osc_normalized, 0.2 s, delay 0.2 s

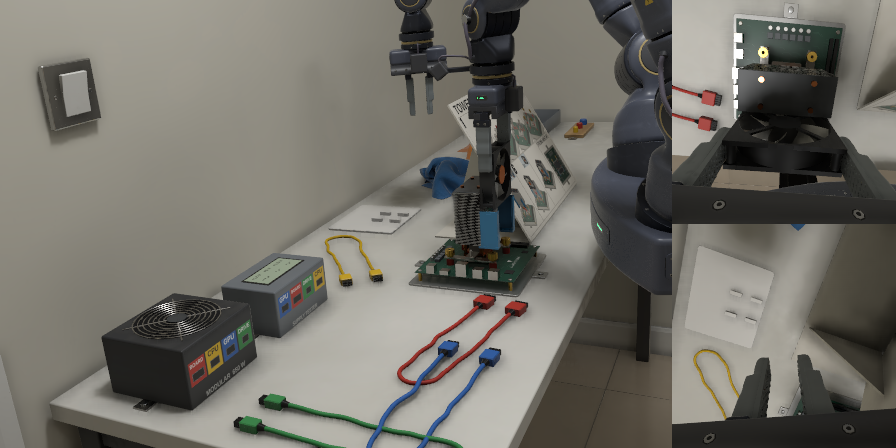R 477 -328 241, 0 0 -100, -99 -14 0, 24. L 331 -35 205, 0 0 -100, -29 -96 0, 92. Base. Camera 320 1186 500, 22 -93 -31, -98 -20 -10

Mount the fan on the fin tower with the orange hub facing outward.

[0.000, 0.000, 0.000, 0.000, 0.000, 0.000, 0.57, 0.002, -0.001, -0.028, 0.000, 0.000, 0.000, -0.57, 0.000, 0.000, 0.000]
